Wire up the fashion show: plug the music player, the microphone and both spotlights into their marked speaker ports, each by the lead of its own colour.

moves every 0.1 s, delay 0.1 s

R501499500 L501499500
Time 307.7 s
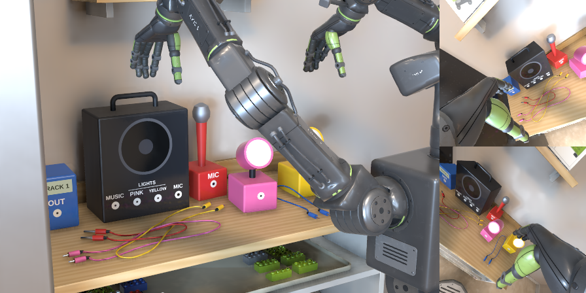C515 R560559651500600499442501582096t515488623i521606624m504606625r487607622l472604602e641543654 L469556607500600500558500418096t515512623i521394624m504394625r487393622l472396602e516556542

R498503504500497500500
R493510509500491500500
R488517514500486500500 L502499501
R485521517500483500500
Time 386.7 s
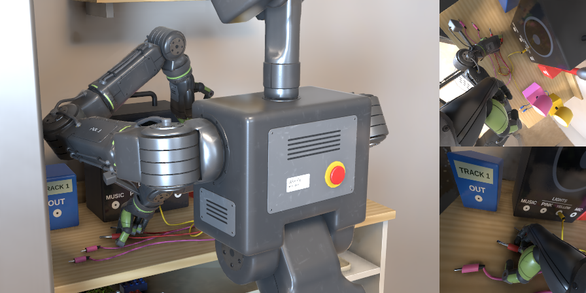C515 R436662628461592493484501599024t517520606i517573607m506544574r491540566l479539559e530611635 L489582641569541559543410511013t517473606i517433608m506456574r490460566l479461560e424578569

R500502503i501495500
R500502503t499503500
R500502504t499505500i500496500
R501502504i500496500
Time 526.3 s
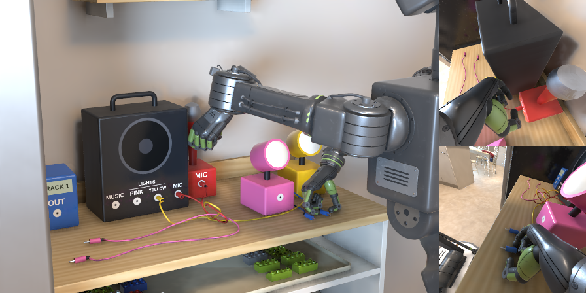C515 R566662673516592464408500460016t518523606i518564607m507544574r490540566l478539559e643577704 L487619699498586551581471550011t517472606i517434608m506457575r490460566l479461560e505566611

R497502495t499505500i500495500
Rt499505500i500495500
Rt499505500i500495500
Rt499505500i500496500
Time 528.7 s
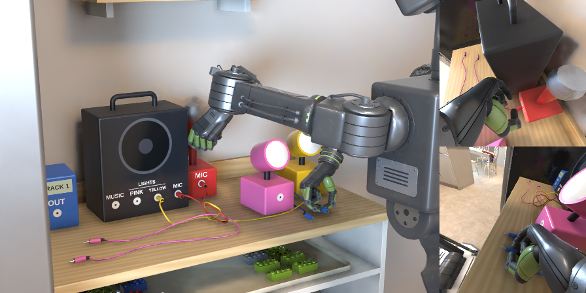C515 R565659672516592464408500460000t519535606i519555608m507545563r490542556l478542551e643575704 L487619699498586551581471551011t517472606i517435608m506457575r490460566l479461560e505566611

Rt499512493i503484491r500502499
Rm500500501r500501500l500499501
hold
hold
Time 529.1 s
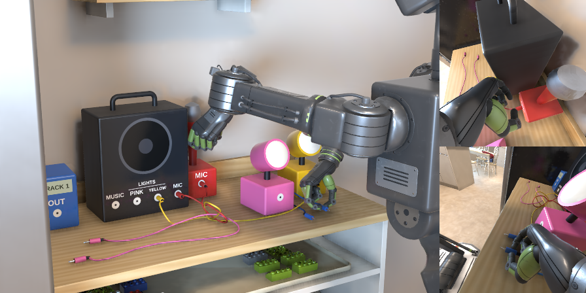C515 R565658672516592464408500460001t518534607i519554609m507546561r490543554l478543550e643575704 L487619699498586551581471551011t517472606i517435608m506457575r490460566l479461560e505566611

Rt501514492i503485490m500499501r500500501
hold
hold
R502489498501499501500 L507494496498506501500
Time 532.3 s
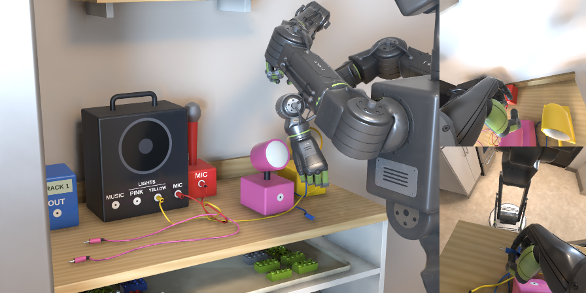C515 R562638671519588544528538412001t518534607i519554609m507545563r490543556l477542551e609557687 L541580717504600503584498446011t517472606i518434608m506456575r490460566l479461560e537544630

R501499499 L500500498
hold
L500500498
R501499499
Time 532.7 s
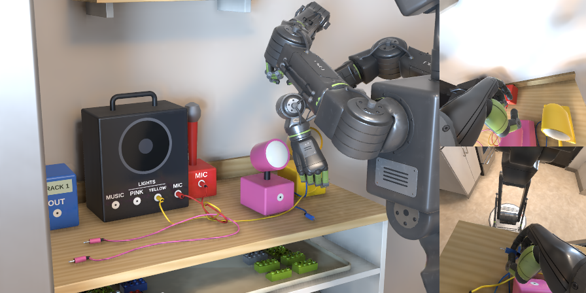C515 R562638671519588543527538411001t518534607i519554609m507545563r490543556l477542551e609557687 L541581717504600503584498446011t517472606i518434608m506456575r490460566l479461560e537544629

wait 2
B500502500
B501507501
B503515502
B504523503
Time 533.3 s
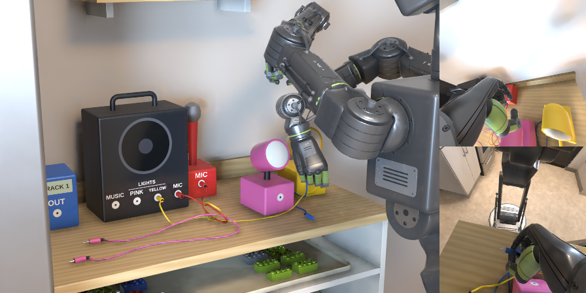C515 R562638671519588543527538411001t518534607i519554609m507545563r490543556l477542551e608557686 L541581717504600503584498446011t517472606i518434608m506456575r490460566l479461560e536545629

B506531504
B507538505
B508544506
B508550507
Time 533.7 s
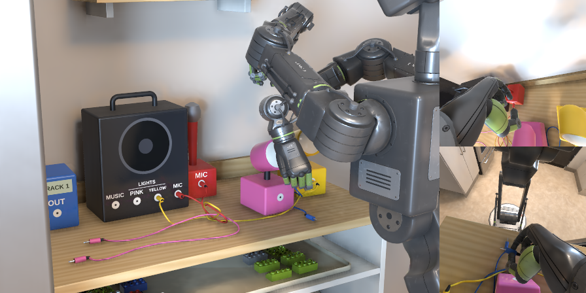C515 R551638666519588544528538412001t518534607i519554609m507545563r490543556l477542551e594557680 L529581712504600503585498447011t517472606i518434608m506456575r490460566l479461560e523545622

B509554507
B510558508
B511561508
B511564509
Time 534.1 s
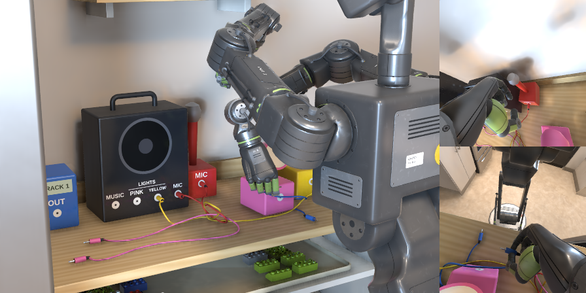C515 R529638654518588544530538412001t518534607i519554609m507545563r490543556l477542551e572557670 L507581700504600503586498449011t517472606i518434608m506456575r490460566l479461560e502544610

B511565509
L500499498 B511565509
B511564508
B511562508
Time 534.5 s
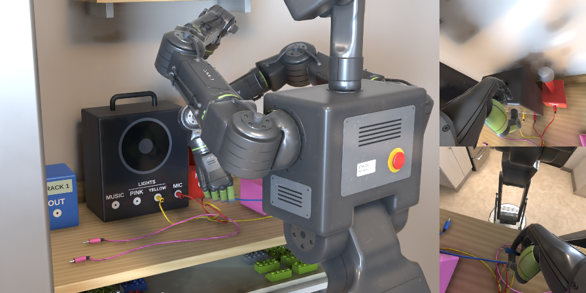C515 R498638638517588544533538413001t518534607i519554609m507545563r490543556l477542551e544557656 L474581682504600503587498452011t517472606i518434608m506456575r490460566l479461560e475545595

B510560508
B509556508
B509551507
B508546506
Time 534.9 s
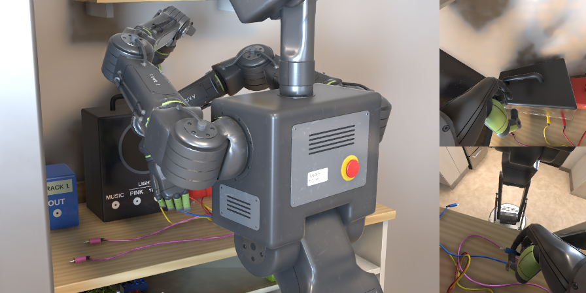C515 R473638623516588545535538414001t518534607i519554609m507545563r490543556l477542551e518557642 L447581667504600503589498454011t517472606i518434608m506456575r490460566l479461560e451545579

R503499501 B507540505
B506533504
B505526504
B503518503
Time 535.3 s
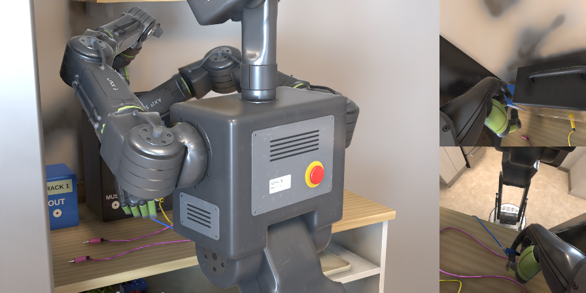C515 R456638612515588545536538415001t518534607i519554609m507545563r490543556l477542551e501557633 L429581656504600503589498455011t517472606i518434608m506456575r490460566l479461560e435545569

B502510502
hold
hold
hold
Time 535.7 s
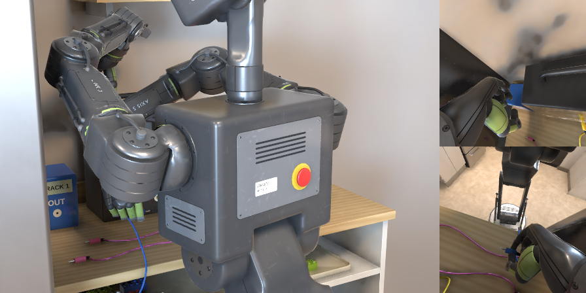C515 R451638609515588545537538415001t518534607i519554609m507545563r490543556l477542551e496557630 L424581653504600503590498456011t517472606i518434608m506456575r490460566l479461560e430545566

hold
hold
hold
hold
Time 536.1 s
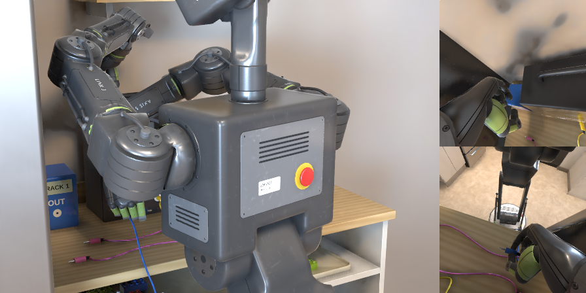C515 R451638610515588545537538415001t518534607i519554609m507545563r490543556l477542551e496557630 L425581654504600503590498456011t517472606i518434608m506456575r490460566l479461560e430545566

hold
hold
hold
hold
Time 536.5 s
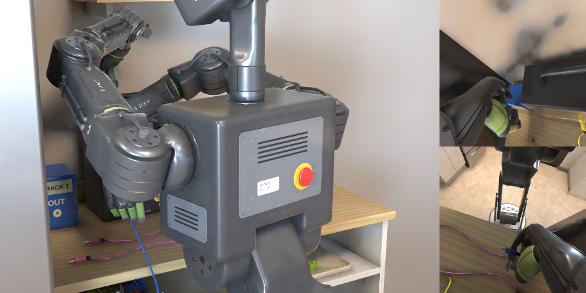C515 R451638610515588545537538415001t518534607i519554609m507545563r490543556l477542551e495557630 L425581653504600503590498456011t517472606i518434608m506456575r490460566l479461560e430545566

hold
hold
hold
hold
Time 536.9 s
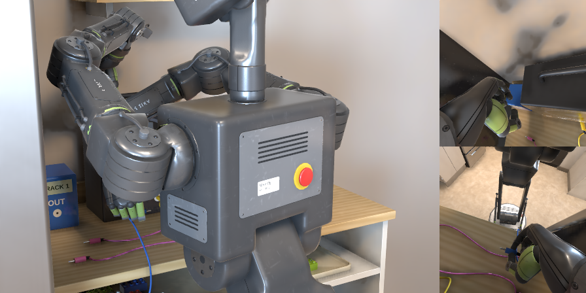C515 R451638610515588545537538415001t518534607i519554609m507545563r490543556l477542551e495557630 L425581653504600503590498456011t517472606i518434608m506456575r490460566l479461560e430545566

hold
Rt502514492l501500500
hold
hold
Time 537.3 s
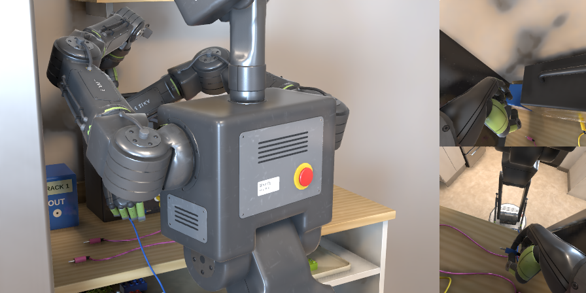C515 R451638610515588545537538415001t518534607i519554609m507545563r490543556l478542551e495557630 L425581653504600503590498456011t517472606i518434608m506456575r490460566l479461560e430545566

hold
hold
hold
hold
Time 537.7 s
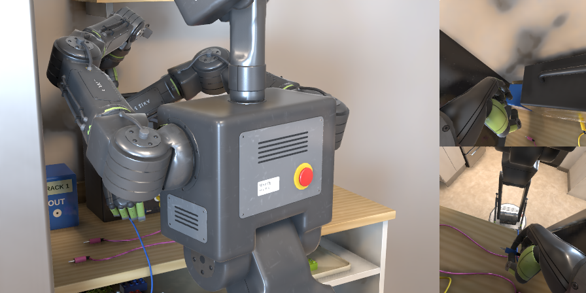C515 R451638610515588545537538415001t518534607i519554609m507545563r490543556l478542551e496557630 L425581653504600503590498456011t517472606i518434608m506456575r490460566l479461560e430545566

hold
hold
hold
hold
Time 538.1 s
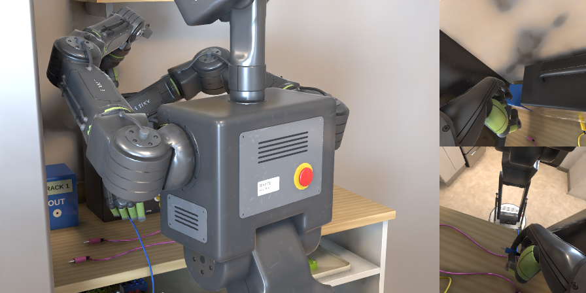C515 R451638610515588545537538415001t518534607i519554609m507545563r490543556l478542551e496557630 L425581653504600503590498456011t517472606i518434608m506456575r490460566l479461560e430545566

hold
hold
hold
hold
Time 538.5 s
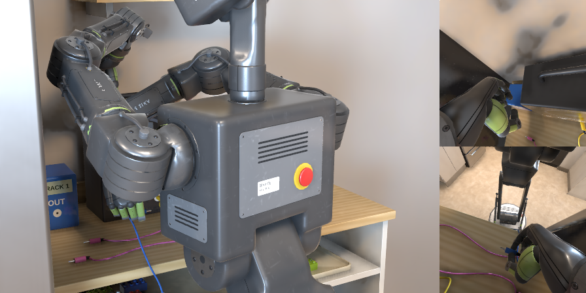C515 R451638610515588545537538415001t518534607i519554609m507545563r490543556l478542551e496557630 L425581653504600503590498456011t517472606i518434608m506456575r490460566l479461560e430545566

hold
hold
hold
hold
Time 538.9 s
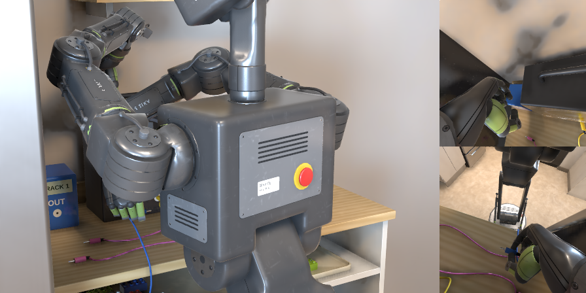C515 R451638610515588545537538415001t518534607i519554609m507545563r490543556l478542551e496557630 L425581653504600503590498456011t517472606i518434608m506456575r490460566l479461560e430545566

hold
hold
hold
hold
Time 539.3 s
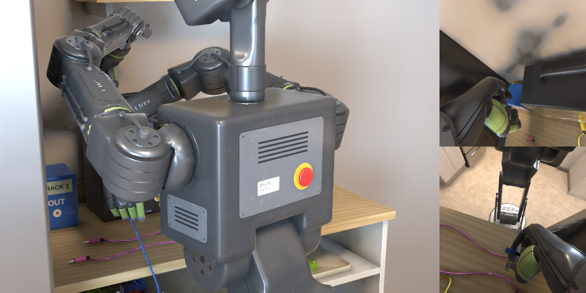C515 R451638610515588545537538415001t518534607i519554609m507545563r490543556l478542551e496557630 L425581653504600503590498456011t517472606i518434608m506456575r490460566l479461560e430545566

hold
hold
hold
hold
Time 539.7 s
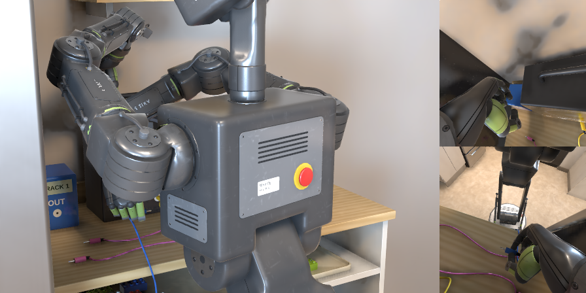C515 R451638610515588545537538415001t518534607i519554609m507545563r490543556l478542551e496557630 L425581653504600503590498456011t517472606i518434608m506456575r490460566l479461560e430545566

hold
hold
hold
hold
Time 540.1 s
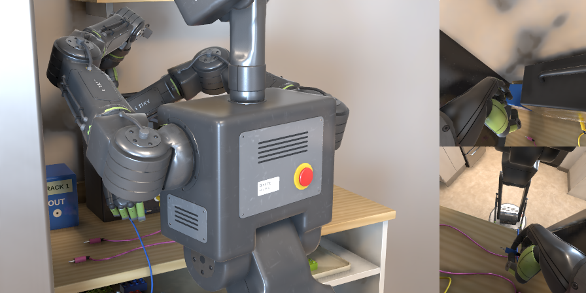C515 R451638610515588545537538415001t518534607i519554609m507545563r490543556l478542551e496557630 L425581653504600503590498456011t517472606i518434608m506456575r490460566l479461560e430545566

hold
hold
hold
hold
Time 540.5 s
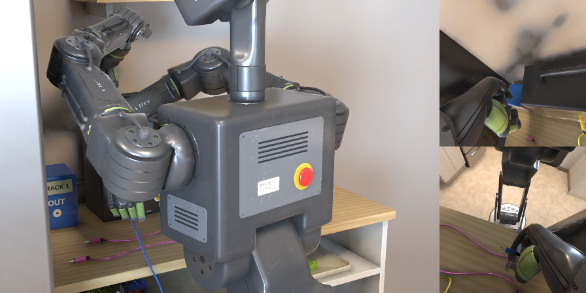C515 R451638610515588545537538415001t518534607i519554609m507545563r490543556l478542551e496557630 L425581653504600503590498456011t517472606i518434608m506456575r490460566l479461560e430545566

hold
hold
hold
hold
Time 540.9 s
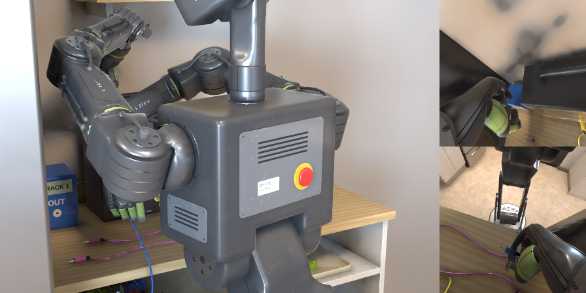C515 R451638610515588545537538415001t518534607i519554609m507545563r490543556l478542551e496557630 L425581653504600503590498456011t517472606i518434608m506456575r490460566l479461560e430545566

hold
hold
hold
hold
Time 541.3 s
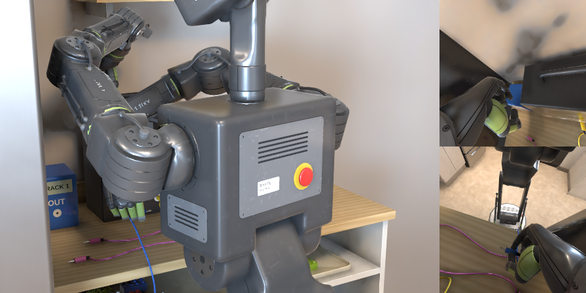C515 R451638610515588545537538415001t518534607i519554609m507545563r490543556l478542551e496557630 L425581653504600503590498456011t517472606i518434608m506456575r490460566l479461560e430545566

hold
hold
hold
hold
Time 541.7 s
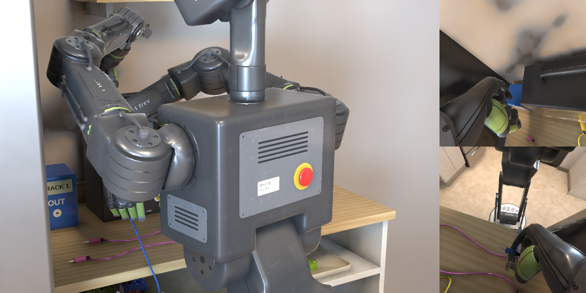C515 R451638610515588545537538415001t518534607i519554609m507545563r490543556l478542551e496557630 L425581653504600503590498456011t517472606i518434608m506456575r490460566l479461560e430545566

hold
hold
hold
hold
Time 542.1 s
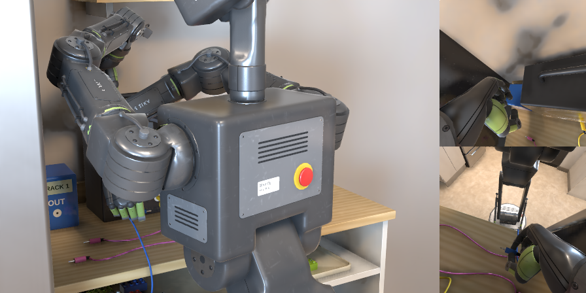C515 R451638610515588545537538415001t518534607i519554609m507545563r490543556l478542551e496557630 L425581653504600503590498456011t517472606i518434608m506456575r490460566l479461560e430545566

hold
hold
hold
hold
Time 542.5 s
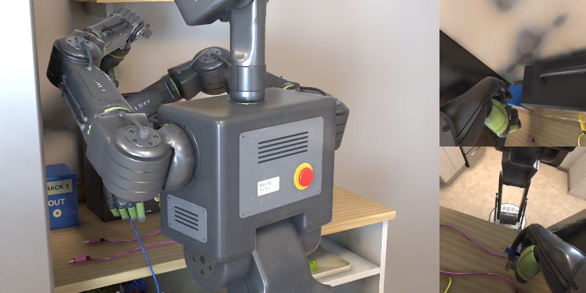C515 R451638610515588545537538415001t518534607i519554609m507545563r490543556l478542551e496557630 L425581653504600503590498456011t517472606i518434608m506456575r490460566l479461560e430545566

hold
hold
hold
hold
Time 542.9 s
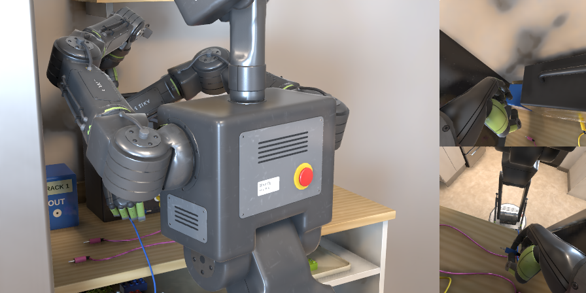C515 R451638610515588545537538415001t518534607i519554609m507545563r490543556l478542551e496557630 L425581653504600503590498456011t517472606i518434608m506456575r490460566l479461560e430545566

hold
hold
hold
hold
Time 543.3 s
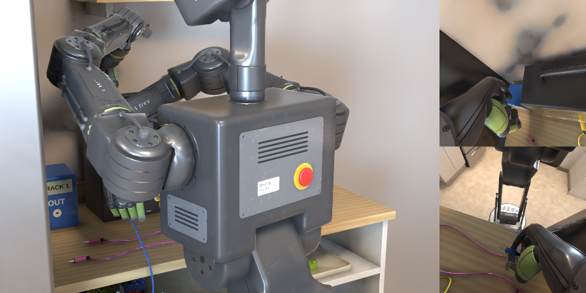C515 R451638610515588545537538415001t518534607i519554609m507545563r490543556l478542551e496557630 L425581653504600503590498456011t517472606i518434608m506456575r490460566l479461560e430545566

hold
hold
hold
hold
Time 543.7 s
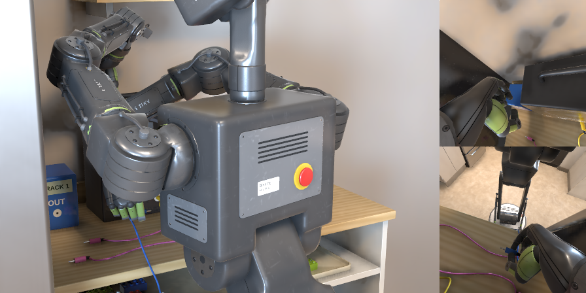C515 R451638610515588545537538415001t518534607i519554609m507545563r490543556l478542551e496557630 L425581653504600503590498456011t517472606i518434608m506456575r490460566l479461560e430545566

hold
hold
hold
hold
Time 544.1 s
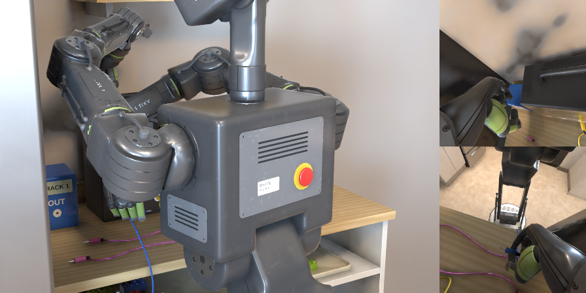C515 R451638610515588545537538415001t518534607i519554609m507545563r490543556l478542551e496557630 L425581653504600503590498456011t517472606i518434608m506456575r490460566l479461560e430545566

hold
hold
hold
hold
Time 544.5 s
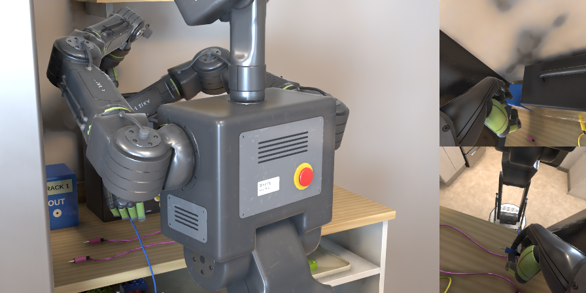C515 R451638610515588545537538415001t518534607i519554609m507545563r490543556l478542551e496557630 L425581653504600503590498456011t517472606i518434608m506456575r490460566l479461560e430545566

hold
hold
hold
hold
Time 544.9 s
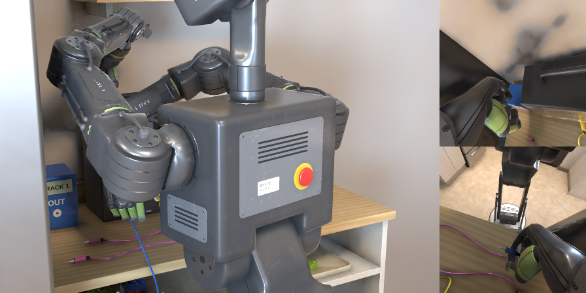C515 R451638610515588545537538415001t518534607i519554609m507545563r490543556l478542551e496557630 L425581653504600503590498456011t517472606i518434608m506456575r490460566l479461560e430545566

hold
hold
hold
hold
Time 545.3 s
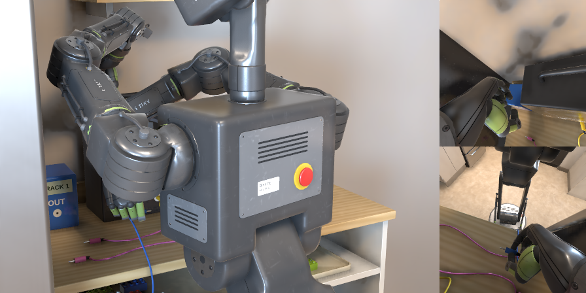C515 R451638610515588545537538415001t518534607i519554609m507545563r490543556l478542551e496557630 L425581653504600503590498456011t517472606i518434608m506456575r490460566l479461560e430545566

hold
hold
hold
hold
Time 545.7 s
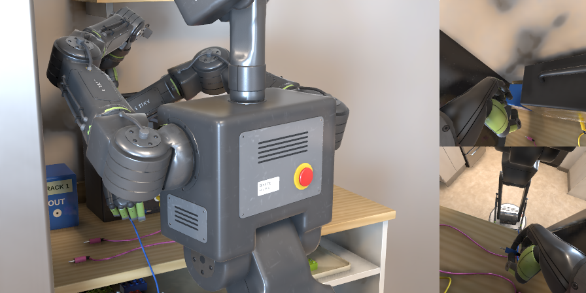C515 R451638610515588545537538415001t518534607i519554609m507545563r490543556l478542551e496557630 L425581653504600503590498456011t517472606i518434608m506456575r490460566l479461560e430545566

hold
hold
hold
hold
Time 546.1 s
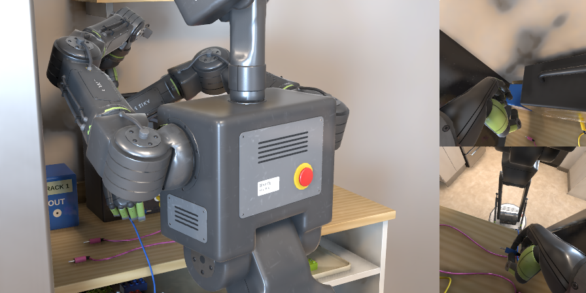C515 R451638610515588545537538415001t518534607i519554609m507545563r490543556l478542551e496557630 L425581653504600503590498456011t517472606i518434608m506456575r490460566l479461560e430545566

hold
hold
hold
hold
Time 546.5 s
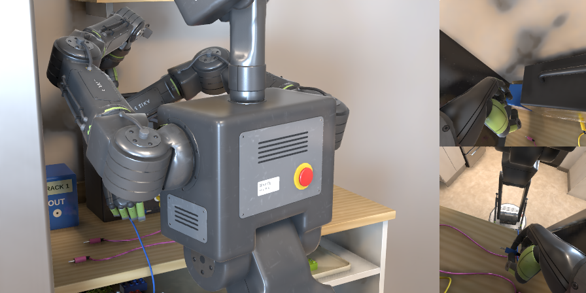C515 R451638610515588545537538415001t518534607i519554609m507545563r490543556l478542551e496557630 L425581653504600503590498456011t517472606i518434608m506456575r490460566l479461560e430545566

hold
hold
hold
hold
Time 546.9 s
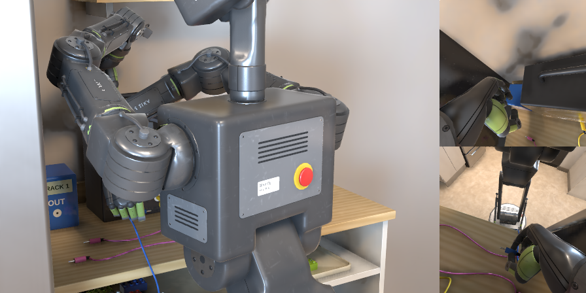C515 R451638610515588545537538415001t518534607i519554609m507545563r490543556l478542551e496557630 L425581653504600503590498456011t517472606i518434608m506456575r490460566l479461560e430545566

hold
hold
hold
hold
